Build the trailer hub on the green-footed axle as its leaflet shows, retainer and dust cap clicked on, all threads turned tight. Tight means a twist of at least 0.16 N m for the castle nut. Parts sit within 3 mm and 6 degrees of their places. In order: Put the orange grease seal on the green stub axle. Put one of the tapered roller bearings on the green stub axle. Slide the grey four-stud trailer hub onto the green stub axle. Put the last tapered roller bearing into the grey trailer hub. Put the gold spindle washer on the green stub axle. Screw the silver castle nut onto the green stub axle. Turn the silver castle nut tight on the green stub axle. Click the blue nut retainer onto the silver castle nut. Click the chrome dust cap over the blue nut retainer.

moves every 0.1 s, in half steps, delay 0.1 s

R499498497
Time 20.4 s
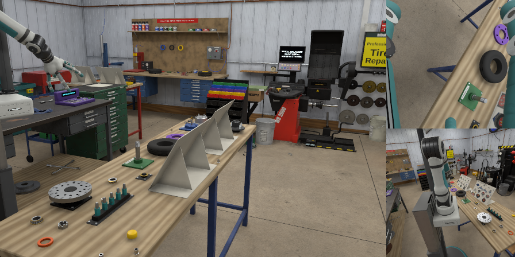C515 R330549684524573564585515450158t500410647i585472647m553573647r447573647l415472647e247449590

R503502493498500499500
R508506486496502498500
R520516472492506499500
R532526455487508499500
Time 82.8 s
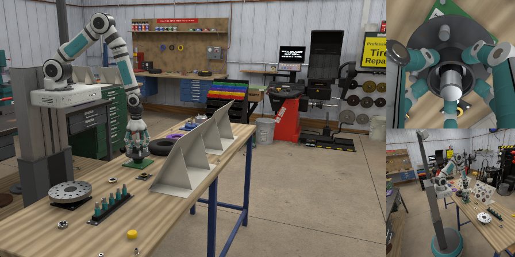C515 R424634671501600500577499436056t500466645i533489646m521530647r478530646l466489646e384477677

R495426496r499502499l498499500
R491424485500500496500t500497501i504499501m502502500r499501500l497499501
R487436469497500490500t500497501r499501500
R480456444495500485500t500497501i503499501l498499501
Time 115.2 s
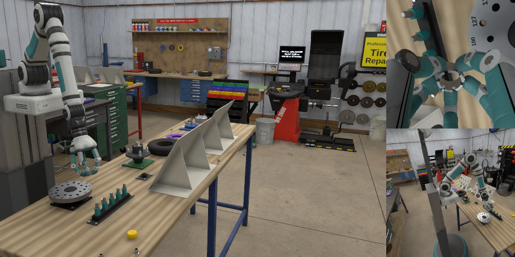C515 R396626564528592473499528596028t500478646i523492646m513518647r488517646l480494646e351473608

R520486593496464505500
R520486593497462503500
R520486593495462502500i483508490m491482490l517504491
R520486593495462502500
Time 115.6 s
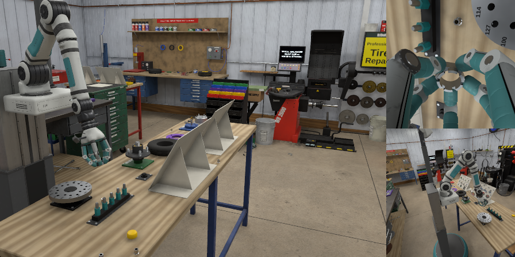C515 R401623584532592478472531591028t500478646i523492646m513518647r488517646l480494646e353469619

R520486593497462503500
R520486593497462503500
R521486591497462503500
R518486592497462503500
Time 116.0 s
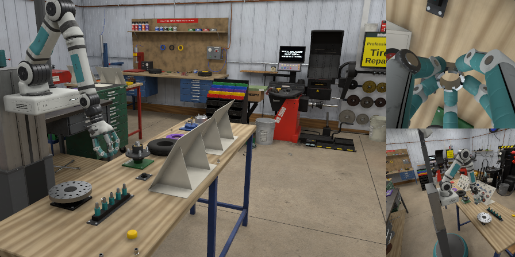C515 R406620605535592484447533578028t500478646i523492646m513518647r488517646l480494646e355466629

R521486591497464501500
R518486592496464500500
R518486592496462500500
R521484591497462501500
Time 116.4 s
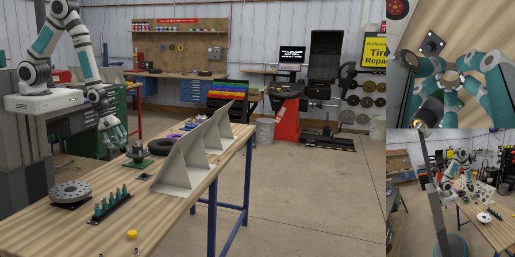C515 R411618625537593491427535559028t500478646i523492646m513518647r488517646l480494646e355463640

R521486591497462501500
R519488590497464503500
R520490593497466507500
R522492593499468513500
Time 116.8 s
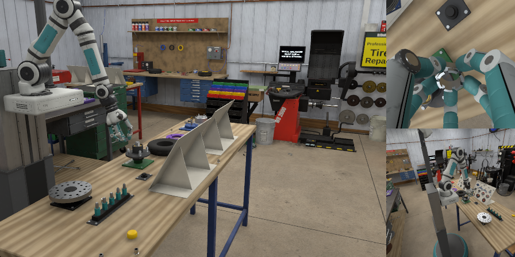C515 R416615645536593498413534535028t500478646i523492646m513518647r488517646l480494646e355463649

R521496591498472521500
R519500586499480530500
R516504576500486532500
R514506560500492532500
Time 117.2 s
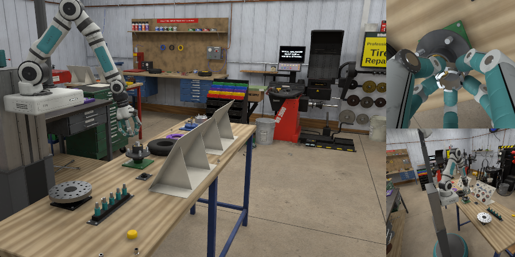C515 R421615664519598502403518518028t500478646i523492646m513518647r488517646l480494646e359466657

R509506541498496527500
R505504524497500518500
R502500512498500510500
R498498504500500504500
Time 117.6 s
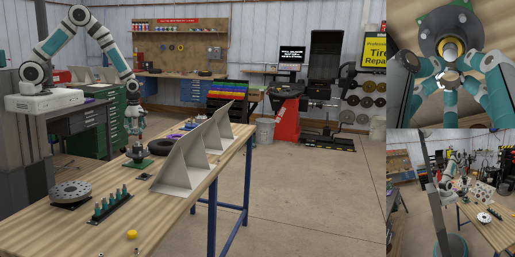C515 R423617672501600500401501515028t500478646i523492646m513518647r488517646l480493646e364471661

hold
R496498498i482509490m491481490r510487492
hold
hold
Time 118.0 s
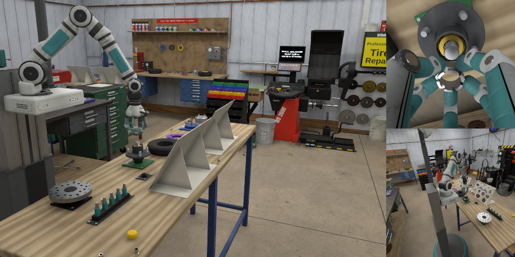C515 R423617673500600500401500515028t500478646i523492646m513518647r488517646l480494646e364471661

hold
R495498496
hold
R497498497i483509490l516503492
